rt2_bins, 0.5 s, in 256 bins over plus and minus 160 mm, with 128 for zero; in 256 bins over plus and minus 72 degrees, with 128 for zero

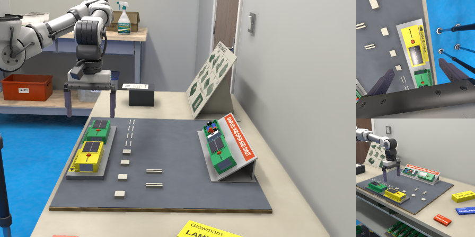R 519 -127 983, 0 -1 -100, -100 0 0, 110. Base. Camera 695 -1172 1346, 6 94 -33, 100 -5 5

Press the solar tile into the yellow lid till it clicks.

1 128 128 128 128 128 128 0 128 128 128
